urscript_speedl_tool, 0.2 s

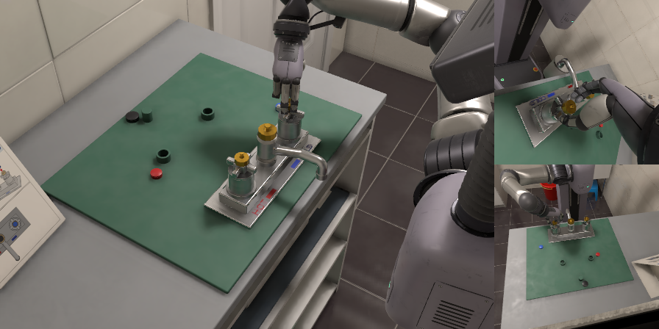R 89 690 852, 1 100 0, -18 0 -98, 36, tips 13 15 104, 20 63 106, 5 63 105, -8 34 55. Camera 815, 1 71 70, 100 -1 0

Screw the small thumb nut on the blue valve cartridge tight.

speedl(in_tool([-0.001, 0.004, 0.001, 0.00, -0.02, -1.82]), a=5)
rq_move(142)
set_thumb([0.000, 0.000, 0.000])
set_index([0.000, 0.000, 0.000])
set_middle([0.000, 0.000, 0.000])
set_ring([0.000, 0.000, 0.000])
